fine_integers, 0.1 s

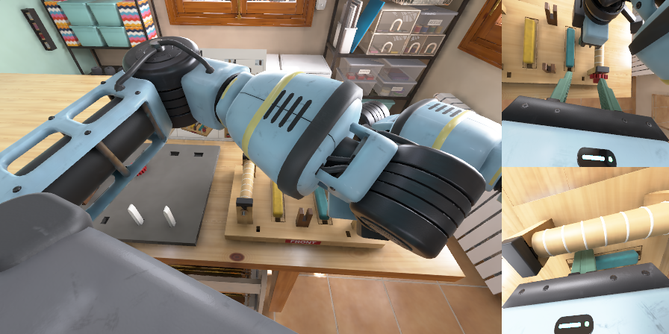R 558 -25 36, 0 0 -100, -94 -35 0, 0. L 416 -52 163, 59 -3 -80, 18 -97 17, 48. Base. Head 24 45. Camera 141 33 474, 65 29 -70, 40 -91 0
55816,-2522,3598,25812,-17901,7,0,41614,-5163,16263,28681,3497,9389,4812,0,0,0,4165,7839

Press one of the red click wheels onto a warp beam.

55823,-2514,1799,25767,-17844,-100,37,41996,-104,15693,30250,658,9459,4812,-9,8,1,4163,7839
